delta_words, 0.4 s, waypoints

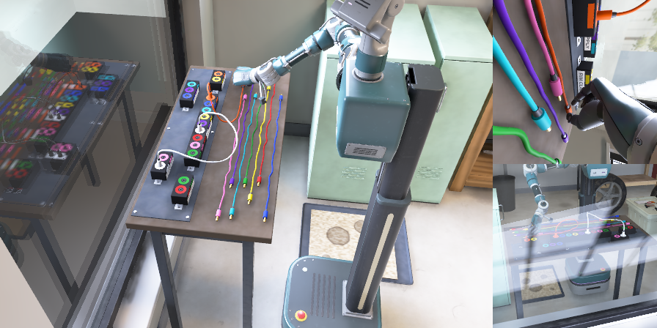R -13 1101 1669, 1 65 76, -100 -3 3, 8, tips 15 30 125, 15 63 126, 6 43 75, -10 41 66, -21 39 59. Base. Camera 1120, 0 69 73, 100 0 0

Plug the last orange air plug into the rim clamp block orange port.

R right 1 down 10t500500500i500501500m500500499r500500499l500500500 B500500500
